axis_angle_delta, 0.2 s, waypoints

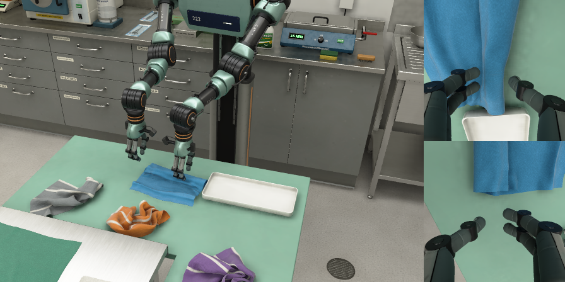R 598 -96 915, 0 -1 -100, 100 -2 0, 24, tips 0 -21 145, 12 20 146, -12 20 146. L 604 99 896, 0 0 -100, -100 3 0, 40, tips 0 29 145, 12 -28 146, -12 -28 146. Base. Camera 1762 703 1884, -77 -33 -55, -40 92 1

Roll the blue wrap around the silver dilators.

right position: 0.0 0.0 0.0; rotation: 0.47 0.88 0.02 0.1; gripper: 2.5; thumb: 0.0 0.0 0.0; index: 0.0 0.1 0.0; middle: 0.0 0.0 0.0
left position: -0.2 0.0 1.2; rotation: 0.00 0.13 0.99 0.5; gripper: 4.0; thumb: 0.0 0.0 0.0; index: 0.0 0.0 0.0; middle: 0.0 -0.1 0.0
base: 0.0 0.0 0.0
